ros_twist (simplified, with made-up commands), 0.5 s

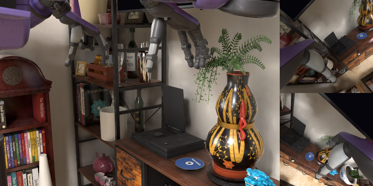R 649 -137 447, 0 0 -100, 100 0 0, 168, tips 26 -18 216, 37 182 218, 7 183 219, -22 184 213, -49 181 180. L 534 371 420, -3 1 -100, -99 10 3, 150, tips 26 7 218, 41 -167 220, 11 -171 219, -17 -70 115, -37 -68 105. Camera -89 -1060 594, 53 82 -21, 84 -54 -1

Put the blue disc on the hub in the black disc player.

right_twist: {linear: {x: 0.000, y: 0.000, z: 0.000}, angular: {x: 0.00, y: 0.00, z: 0.00}}
right_gripper: {position: 0.168}
right_thumb: {thumb_x: 0.000, thumb_y: 0.000, thumb_z: 0.000}
right_index: {index_x: 0.000, index_y: 0.000, index_z: 0.000}
right_middle: {middle_x: 0.000, middle_y: 0.000, middle_z: 0.000}
right_ring: {ring_x: 0.000, ring_y: 0.000, ring_z: 0.000}
right_little: {little_x: 0.000, little_y: 0.000, little_z: 0.000}
left_twist: {linear: {x: 0.001, y: -0.132, z: 0.111}, angular: {x: 0.12, y: 0.15, z: -0.57}}
left_gripper: {position: 0.138}
left_thumb: {thumb_x: 0.000, thumb_y: -0.010, thumb_z: 0.003}
left_index: {index_x: 0.000, index_y: 0.012, index_z: -0.001}
left_middle: {middle_x: 0.000, middle_y: 0.016, middle_z: 0.000}
left_ring: {ring_x: 0.000, ring_y: 0.000, ring_z: -0.004}
left_little: {little_x: -0.001, little_y: 0.000, little_z: -0.004}
